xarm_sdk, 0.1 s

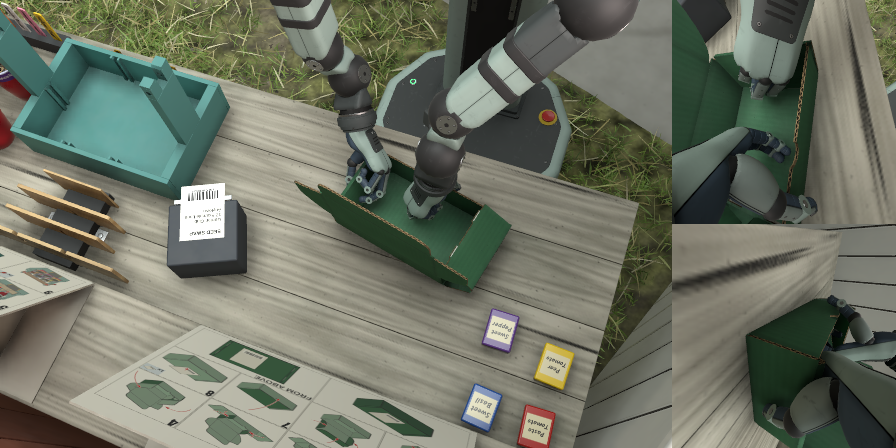R 495 -94 31, 68 -24 -70, 22 97 -12, 19, tips 12 25 103, 19 59 105, 4 54 104, -9 38 51. L 462 43 31, -38 39 -84, -58 60 54, 53, tips 13 -6 105, 20 -71 105, 6 -72 105, -8 -34 56. Base. Camera 920 149 1111, -30 -22 -93, -36 93 -10
right.set_servo_cartesian([495.1, -93.9, 30.5, -170.5, 45.1, 173.8])
right.set_gripper_position(199)
right.move_thumb(12.4, 25.1, 103.4)
right.move_index(19.1, 58.7, 104.8)
right.move_middle(4.2, 54.4, 104.1)
right.move_ring(-9.1, 38.2, 51.3)
left.set_servo_cartesian([462.1, 43.3, 31.1, 147.0, -0.3, -135.7])
left.set_gripper_position(559)
left.move_thumb(12.6, -6.1, 105.0)
left.move_index(19.9, -71.3, 105.2)
left.move_middle(5.7, -72.1, 105.4)
left.move_ring(-8.4, -33.6, 55.6)
base.move(0.0, 0.0, 0.0)

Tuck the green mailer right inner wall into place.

right.set_servo_cartesian([495.9, -93.2, 28.7, -170.9, 45.4, 174.0])
right.set_gripper_position(210)
right.move_thumb(12.4, 24.4, 103.3)
right.move_index(18.9, 59.3, 104.6)
right.move_middle(4.3, 55.2, 103.9)
right.move_ring(-9.1, 37.9, 50.7)
left.set_servo_cartesian([461.6, 43.5, 26.2, 146.4, -0.4, -135.7])
left.set_gripper_position(628)
left.move_thumb(12.4, -7.4, 105.1)
left.move_index(21.8, -88.0, 102.8)
left.move_middle(5.8, -72.2, 105.4)
left.move_ring(-8.4, -33.5, 55.4)
